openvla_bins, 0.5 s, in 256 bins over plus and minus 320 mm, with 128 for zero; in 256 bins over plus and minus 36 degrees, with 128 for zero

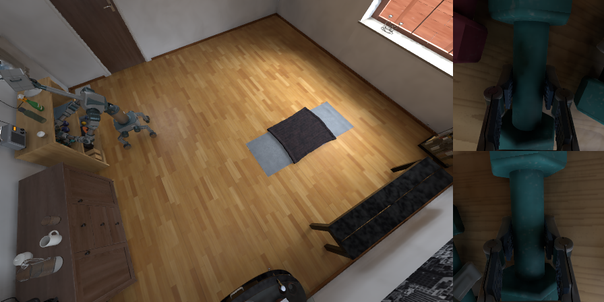R -2251 -161 2081, -21 74 64, -46 -65 60, 30. L -2143 -110 2056, -36 43 83, -71 -70 5, 30. Base. Camera 2246, -3 -41 -91

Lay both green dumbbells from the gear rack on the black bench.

128 123 117 128 128 128 0 128 123 117 129 129 128 55 128 128 128
